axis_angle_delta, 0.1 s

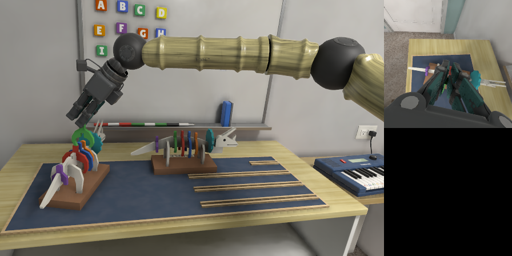R 941 192 247, 37 49 -79, 79 -61 -1, 7. Base. Camera 186 316 485, 79 -51 -33, -52 -85 8

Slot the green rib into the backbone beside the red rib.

position: 1.5 2.6 -2.5; rotation: -0.03 -0.18 0.98 2.6; gripper: 0.0
base: 0.0 0.0 0.0
